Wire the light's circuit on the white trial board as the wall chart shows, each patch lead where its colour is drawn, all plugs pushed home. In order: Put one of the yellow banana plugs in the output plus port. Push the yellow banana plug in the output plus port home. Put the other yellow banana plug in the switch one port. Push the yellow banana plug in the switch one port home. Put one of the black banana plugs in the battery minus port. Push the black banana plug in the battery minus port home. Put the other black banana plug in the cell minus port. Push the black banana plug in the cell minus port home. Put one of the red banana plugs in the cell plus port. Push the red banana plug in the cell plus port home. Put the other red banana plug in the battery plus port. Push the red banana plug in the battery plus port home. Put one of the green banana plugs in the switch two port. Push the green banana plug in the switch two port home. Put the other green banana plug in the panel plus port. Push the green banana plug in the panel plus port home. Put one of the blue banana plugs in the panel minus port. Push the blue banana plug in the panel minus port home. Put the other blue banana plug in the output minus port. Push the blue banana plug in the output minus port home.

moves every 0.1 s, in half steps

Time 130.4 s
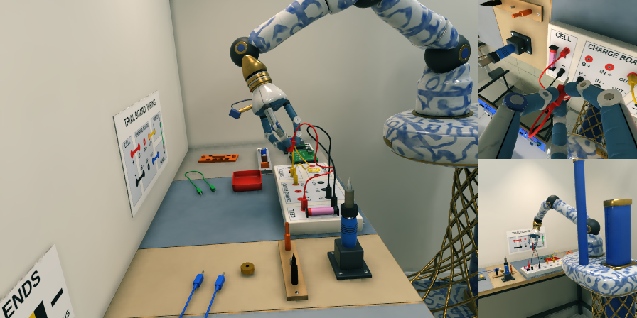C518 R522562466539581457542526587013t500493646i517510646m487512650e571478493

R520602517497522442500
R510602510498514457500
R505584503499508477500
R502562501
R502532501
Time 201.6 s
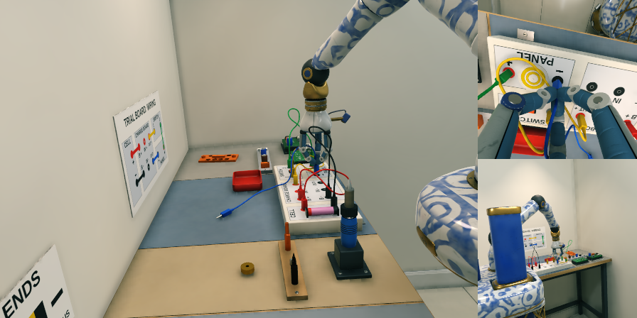C518 R544588507499600501466500406000t500492645i506503644m493505646e587475457

R501520498i490494494
R503524500t500510495m513491492
R503528500t500509496i492496495
Rm512492494
Ri493496496m510493495
R501510498
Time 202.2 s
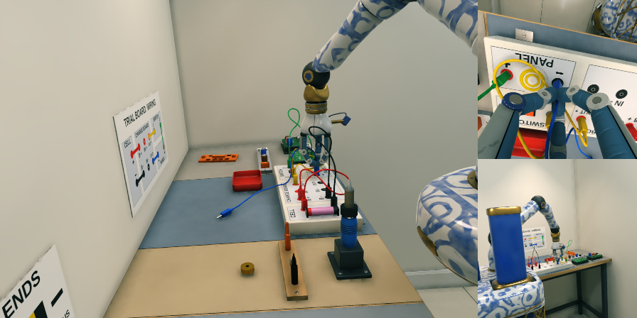C518 R544589507499600501466501406000t500493645i505502644m495505644e587476458

R501502498t500508496
R501500498i493497496m509493495
Rt500505498i497499498m505496497
Rt500504498i498500499m504497498
hold
Rt500503498i498500499m503497498
Rt500499499i502502500m499499499
Rt500491500i509506502m491504501
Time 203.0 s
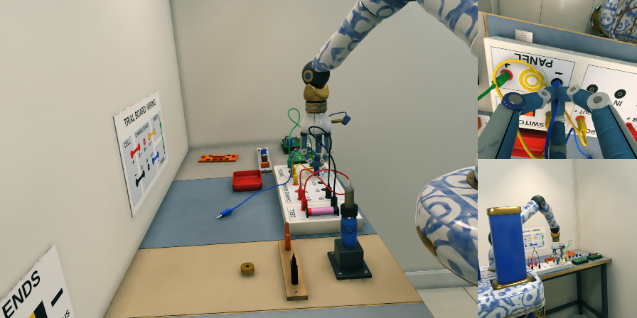C518 R544589506500600500466500406000t500491646i507503644m494504645e587476458

Rt500486501i513509503m486507502
Rt500486501m486507502
Rt500492501
Ri503502500m496502500
Rm499501500
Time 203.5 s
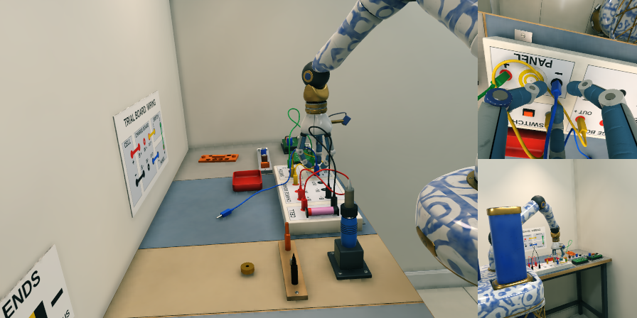C518 R544589506500600500466500406031t500476647i520512647m480512646e587476458

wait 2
R500494500
R500468500
R500436500
R500404500
R500382500
